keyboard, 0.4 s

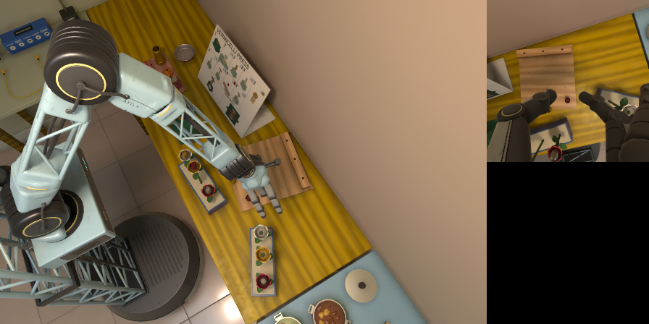R 28 1116 406, 33 93 15, 19 9 -98, 41, tips 0 -33 176, 30 125 157, 0 31 178, -30 125 157. Base. Camera 1401, -4 92 39, 100 4 0

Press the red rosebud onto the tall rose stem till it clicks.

> a12 f32 w3 i2 q9 l3
